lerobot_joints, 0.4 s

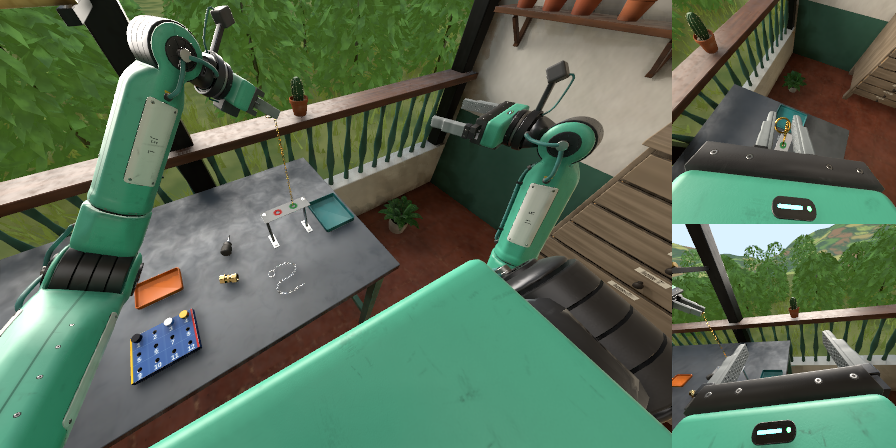R joints 7 34 55 133 -106 81 -12, 449 -510 1245, 97 20 -12, 20 -98 4, 110. L joints 72 -1 -40 85 -122 86 -8, 660 -152 1244, 32 -68 -66, -93 -35 -10, 24. Torso joints 684. Camera 123 -39 1470, 56 -30 -77, -47 -88 0
{"right_j1.pos": 7.3, "right_j2.pos": 34.0, "right_j3.pos": 55.2, "right_j4.pos": 132.9, "right_j5.pos": -105.7, "right_j6.pos": 80.6, "right_j7.pos": -12.4, "right_grip.pos": 100, "left_j1.pos": 71.8, "left_j2.pos": -1.2, "left_j3.pos": -40.2, "left_j4.pos": 84.8, "left_j5.pos": -121.7, "left_j6.pos": 85.6, "left_j7.pos": -8.0, "left_grip.pos": 21, "t1.pos": 683.9}

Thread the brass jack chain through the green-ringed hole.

{"right_j1.pos": 7.3, "right_j2.pos": 34.0, "right_j3.pos": 55.2, "right_j4.pos": 132.9, "right_j5.pos": -105.7, "right_j6.pos": 80.6, "right_j7.pos": -12.4, "right_grip.pos": 100, "left_j1.pos": 69.4, "left_j2.pos": -0.4, "left_j3.pos": -41.3, "left_j4.pos": 86.0, "left_j5.pos": -122.5, "left_j6.pos": 84.0, "left_j7.pos": -8.4, "left_grip.pos": 19, "t1.pos": 683.9}
